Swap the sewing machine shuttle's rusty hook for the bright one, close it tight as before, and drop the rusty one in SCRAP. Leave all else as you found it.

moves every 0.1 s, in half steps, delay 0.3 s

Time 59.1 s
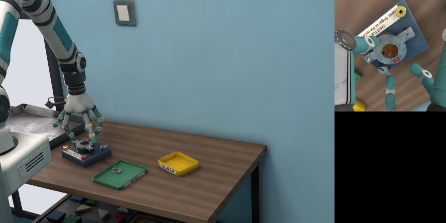C523 R411691675500600500572500569067t500458647i613463629m524534646r476534647l388464629e393551611

hold
R502514499
R502530499500502500500
R503532497
R502526496
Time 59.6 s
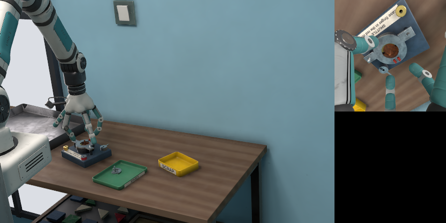C523 R411691675500600500572500569067t500458647i613463629m524534646r476534647l388464629e393551611

R500514497
hold
hold
hold
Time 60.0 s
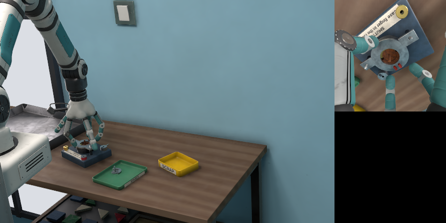C523 R411698675500600500573500569067t500458647i613463629m524534646r476534647l388464629e394555615

Rt500503500m498497500r502497500
Rt500507500m496495500r504494500
Rt500510500m494492500r506491500
Rt500505500m494492500r503495500
Rt500498500m497496500r500499500
